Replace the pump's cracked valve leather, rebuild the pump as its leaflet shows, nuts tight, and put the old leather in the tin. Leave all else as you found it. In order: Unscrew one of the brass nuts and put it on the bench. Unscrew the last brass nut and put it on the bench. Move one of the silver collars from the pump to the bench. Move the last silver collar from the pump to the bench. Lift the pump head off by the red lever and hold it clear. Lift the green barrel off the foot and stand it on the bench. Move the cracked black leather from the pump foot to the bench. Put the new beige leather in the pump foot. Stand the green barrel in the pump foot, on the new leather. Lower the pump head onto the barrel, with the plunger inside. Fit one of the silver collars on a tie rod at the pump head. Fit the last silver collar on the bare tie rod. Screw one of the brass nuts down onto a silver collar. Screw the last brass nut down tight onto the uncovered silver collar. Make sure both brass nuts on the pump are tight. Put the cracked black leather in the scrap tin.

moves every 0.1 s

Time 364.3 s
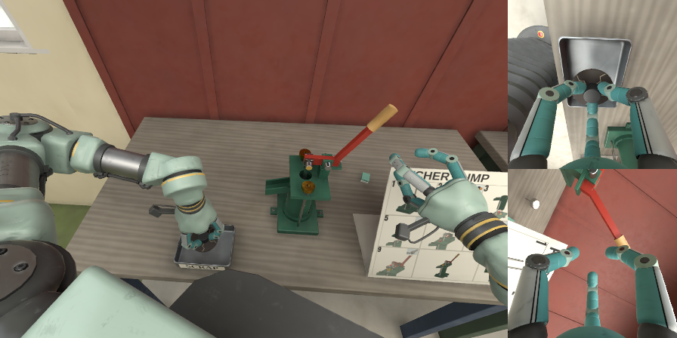C548 R574591334476512596497401511046t500469647i527515646m473516646e638573228 L466649323500600500452500587022t500518646i516490646m482490646e398574326 E526548

hold
L500498498
hold
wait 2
L500506502
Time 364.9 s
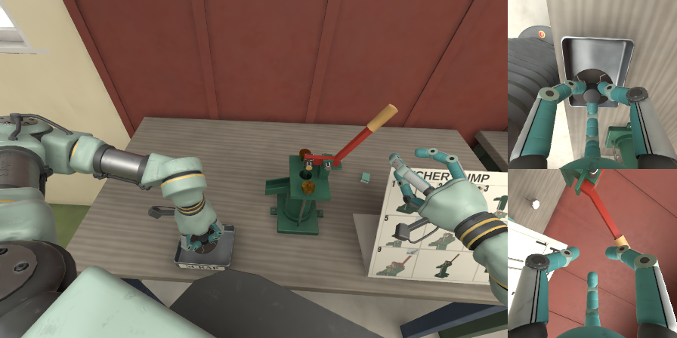C548 R574591334476512596497401511046t500469647i527515646m473516646e638573228 L466649322500600500452500588022t500518646i516490646m482490646e398574326 E526548

L500515505
L500524504t500489495i486509493m516509492
L500527502
L500525499
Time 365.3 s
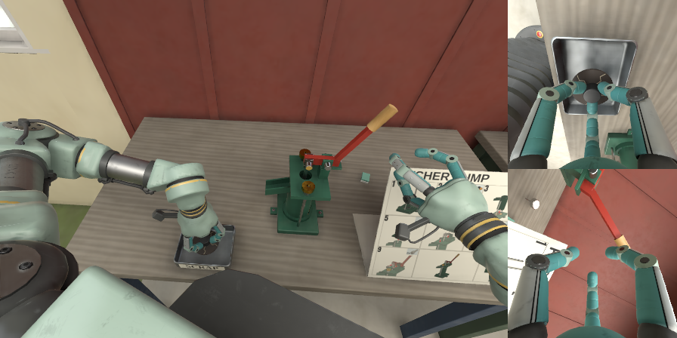C548 R574591334476512596497401511046t500469647i527515646m473516646e638573228 L466656324500600500452500588022t500518646i516491646m482490646e399577325 E526548

L500521499t500491496i489507494m512507494
L500515499t500497499i496502498m504502498
L500510499t500501500i500499500m499500500
Lt500502500i502499500m498499500
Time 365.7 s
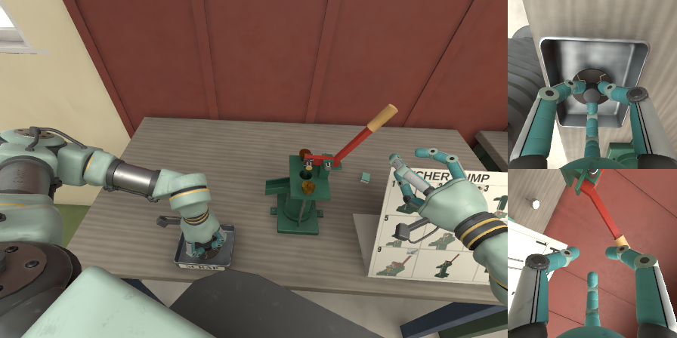C548 R574591334476512596497401511046t500469647i527515646m473516646e638573228 L466663324500600500452500588024t500519646i517490646m481489646e400580325 E526548

Lt500503500i503498500m497499500
Lt500504500i503498500m497498500
Lt500506500i504498500m496498500
Li504498500m498499500
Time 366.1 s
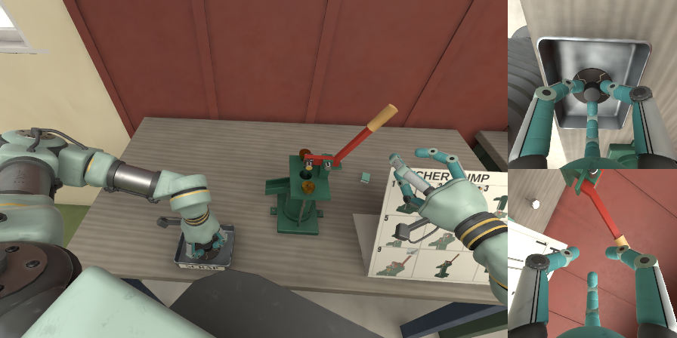C548 R574591334476512596497401511046t500469647i527515646m473516646e638573228 L466663324500600500452500588032t500524646i520488646m478487646e400581325 E526548

Lm499499500
L500493499
L500480499t500501500
L500465499
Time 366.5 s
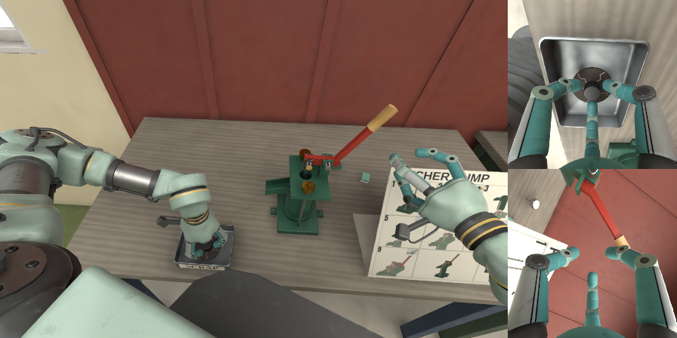C548 R574591334476512596497401511046t500469647i527515646m473516646e638573228 L466661324500600500452500588037t500527646i523486646m477487646e399580325 E526548

L500454499e496476505
L500448499
L500445499
L500449499
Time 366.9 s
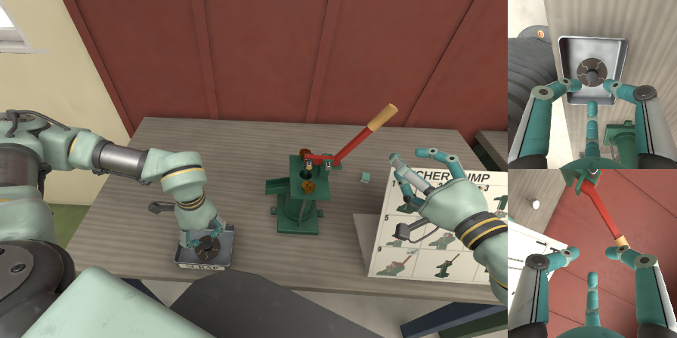C548 R574591334476512596497401511046t500469647i527515646m473516646e638573228 L466645324500600500452500588037t500527646i523486646m477487646e397571326 E526548

L500458499
L500471499
L500483499
hold
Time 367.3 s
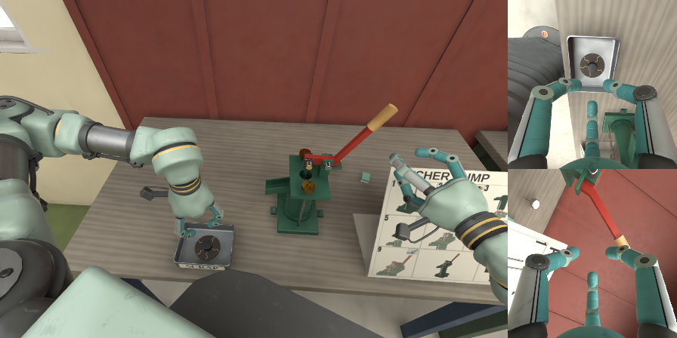C548 R574591334476512596497401511046t500469647i527515646m473516646e638573228 L466634324500600500452500588037t500527646i523486646m477487646e396566326 E526548

hold
hold
hold
hold
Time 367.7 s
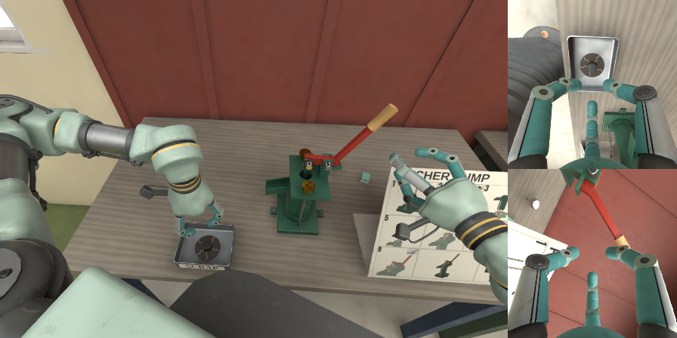C548 R574591334476512596497401511046t500469647i527515646m473516646e638573228 L466633324500600500452500588037t500527646i523486646m477487646e396566326 E526548

hold
hold
hold
hold
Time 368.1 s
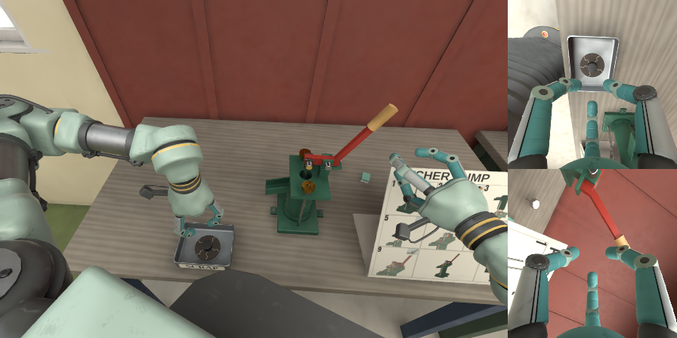C548 R574591334476512596497401511046t500469647i527515646m473516646e638573228 L466633324500600500452500588037t500527646i523486646m477487646e396566327 E526548

done
